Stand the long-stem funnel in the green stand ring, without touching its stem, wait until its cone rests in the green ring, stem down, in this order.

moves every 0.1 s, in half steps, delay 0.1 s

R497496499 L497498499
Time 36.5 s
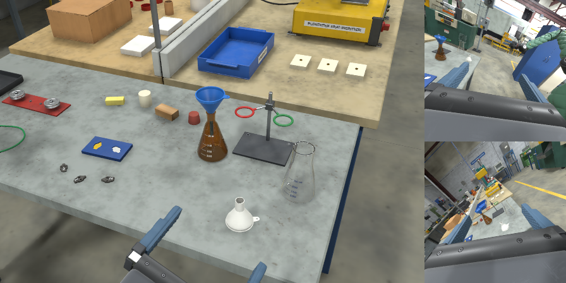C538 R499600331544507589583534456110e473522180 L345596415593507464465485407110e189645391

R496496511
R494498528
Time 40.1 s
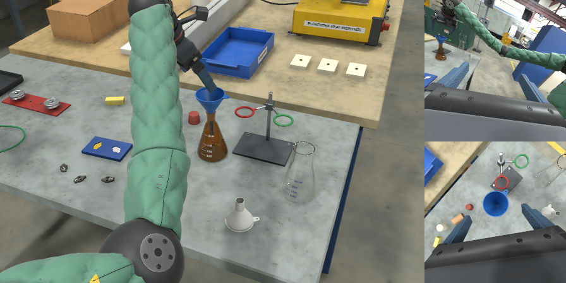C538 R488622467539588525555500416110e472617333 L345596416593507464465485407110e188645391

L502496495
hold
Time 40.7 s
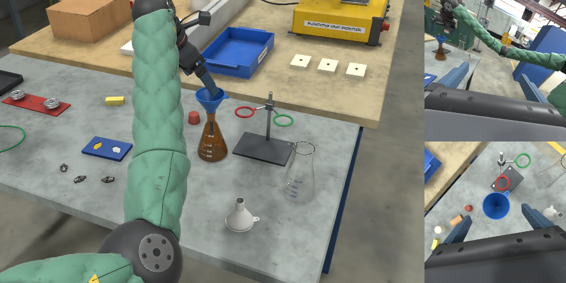C538 R488624468539588526555500416110e471618334 L345596415593507464465485407110e188645391

R519534506
R522542509
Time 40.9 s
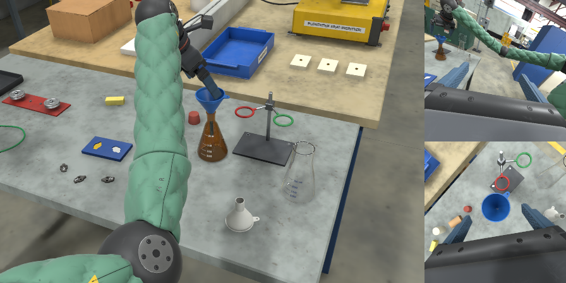C538 R490628468539588525555500416106e471619334 L345596415593507464465485407110e188645391

R521542507500502500494
R517532507
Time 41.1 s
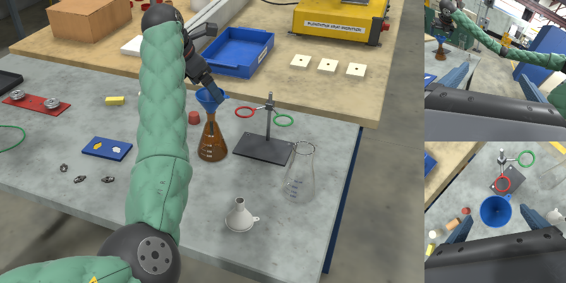C538 R492632469539588525555499416104e470620334 L345596415593507464465485407110e188645391

R513524504502500499494
R511520504
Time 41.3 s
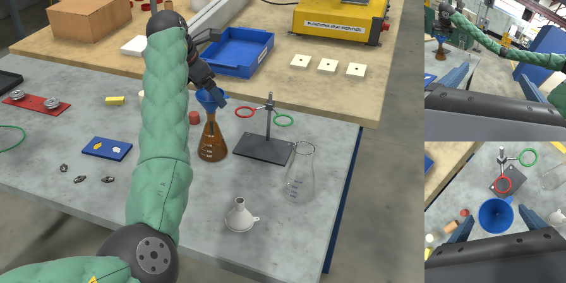C538 R494636471540588525554499416092e469621334 L345596416593507464465485407110e188645391

R506512499
hold
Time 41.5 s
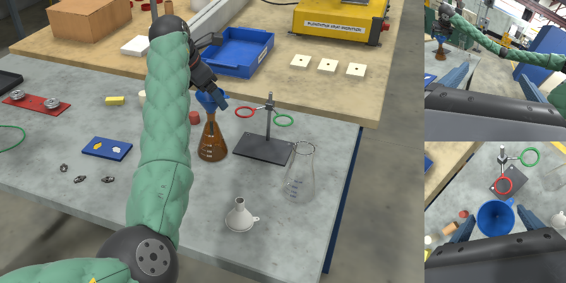C538 R495638471540588525554500416092e469622334 L345596415593507464465485407110e188645391

R503498496
R501498497501500502494
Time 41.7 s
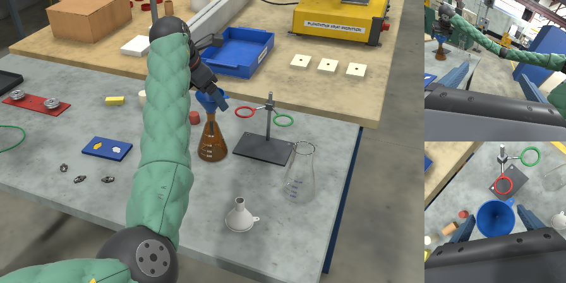C538 R495639471540588526554500416092e469622334 L345596415593507464465485407110e188645391

hold
R501496497500500500494
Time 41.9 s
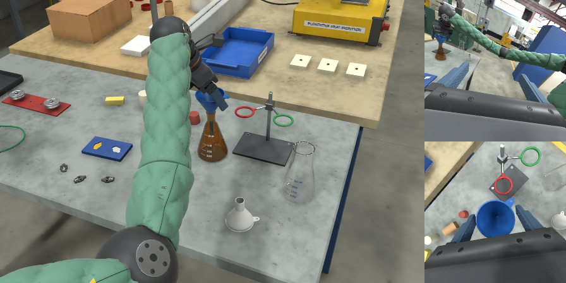C538 R495639471539588526554500416086e469622334 L345596415593507464465485407110e188645391

hold
R501496497500500500494
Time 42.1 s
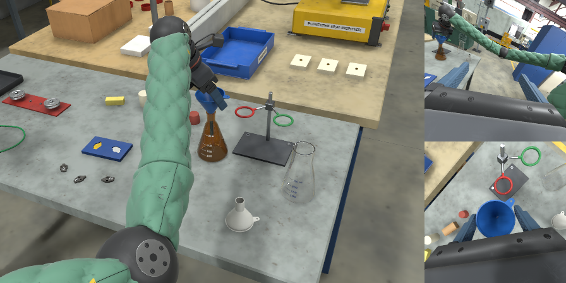C538 R495639471539588526554500416080e469622334 L345596415593507464465485407110e188645391

hold
R501498497500500500494
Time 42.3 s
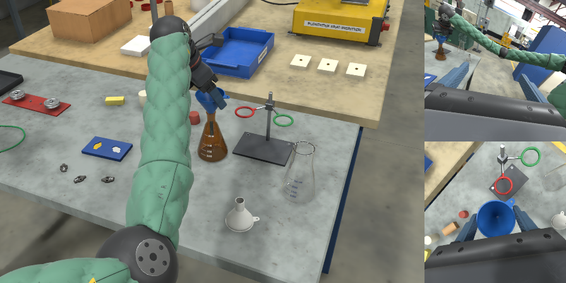C538 R495639471539588525554500416074e469622334 L345596415593507464465485407110e188645391

hold
hold
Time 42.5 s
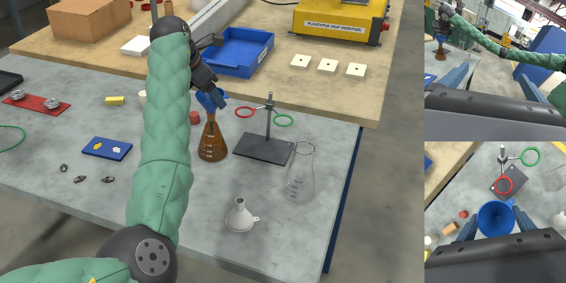C538 R495639471540588525554500416073e469622334 L345596415593507464465485407110e188645391

hold
R500498496500500500494
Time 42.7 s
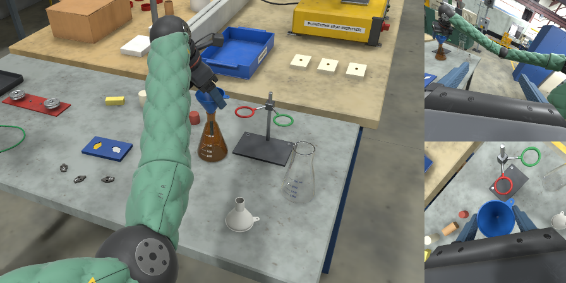C538 R495639471540588525554500416072e469622334 L345596415593507464465485407110e188645391

hold
R501482497
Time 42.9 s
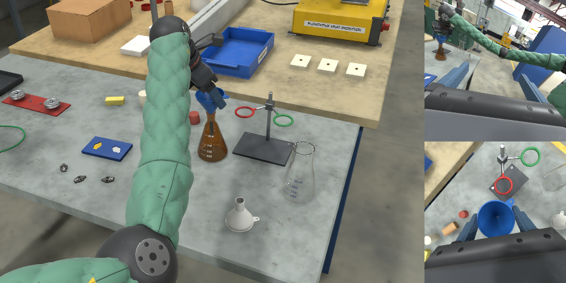C538 R495639471540588525554500416072e469622334 L345596416593507464465485407110e188645391

R501462497
R501432497
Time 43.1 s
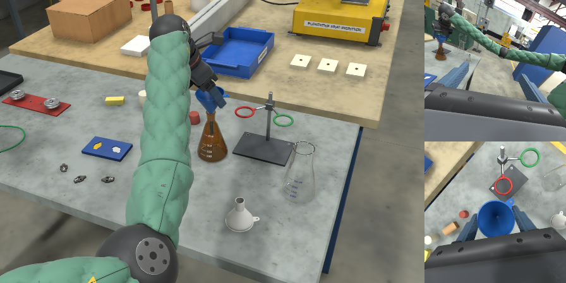C538 R495637472540588525555500416071e469621334 L345596416593507464465485407110e188645391

R502412495
R504394496501498502500
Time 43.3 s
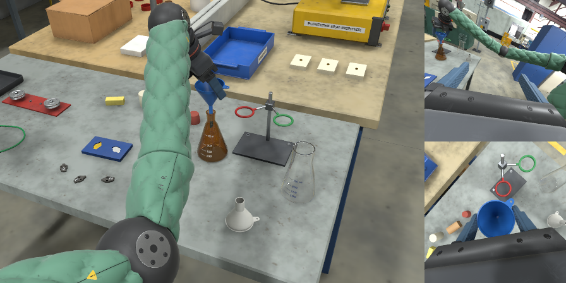C538 R495629472540588525555500416071e469618335 L345596416593507464465485407110e188645391

R513392495501494502500
R543412492500488500500
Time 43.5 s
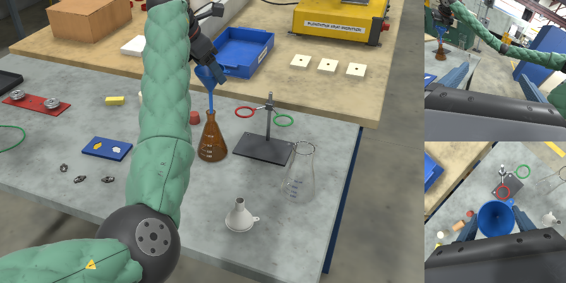C538 R496618471539588526555500417071e470613337 L345596415593507464465485407110e188645391

R579448487500484500500
R605478485500480500500
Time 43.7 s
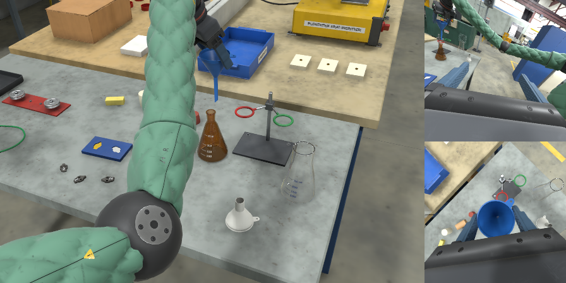C538 R501610471538588528560499420071e471608337 L344596415593507464465485407110e188645391

R609492485502478499500
R611496484502478499500
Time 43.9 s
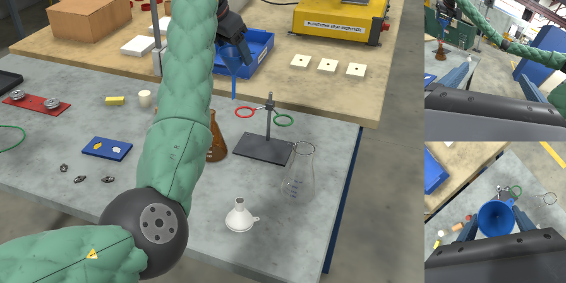C538 R510609470536589529564500423071e474604335 L345596415593507464465485407110e188645391

R608496484502480499500
R599506484502480499500
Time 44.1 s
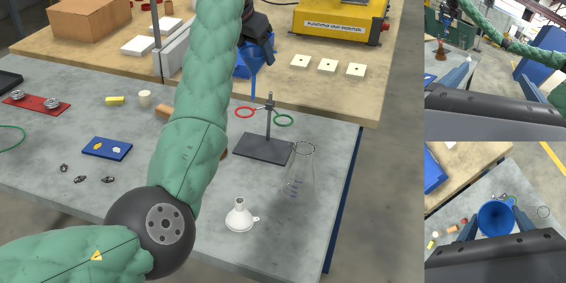C538 R524609468533589533571500430071e476602334 L345596415593507464465485407110e188645391

R585518486502482499500
R557528489502488499500
